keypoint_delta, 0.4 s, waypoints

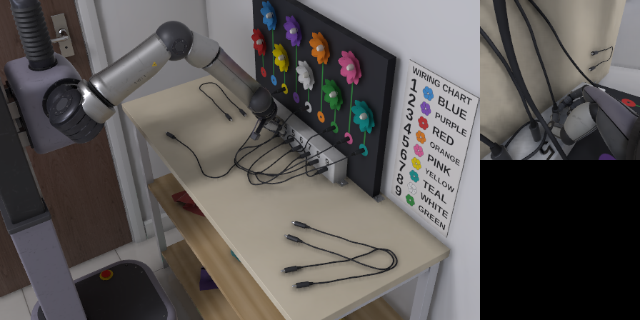R 69 982 1370, 68 73 5, -47 37 80, 2, tips 17 28 91, 16 47 92, 6 37 53, -8 36 47. Base. Camera 1013, -3 62 79, 100 6 0

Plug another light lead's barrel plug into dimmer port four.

R499500500500502504504498496t501521487i504482487m500500500r500500500 B500500500
